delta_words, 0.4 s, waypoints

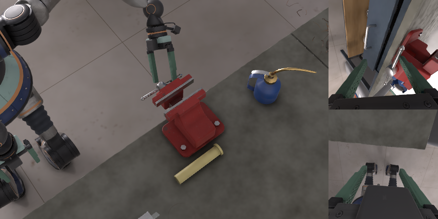R -418 1233 444, 0 100 0, -80 0 -60, 80. L -40 1405 812, 14 58 -80, 70 -63 -34, 80. Camera 2232, -3 90 45, 100 3 0

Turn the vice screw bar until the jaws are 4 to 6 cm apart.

R right 1 tipaway 0 L left 44 down 72 near 28 tipaway 1 ccw 1
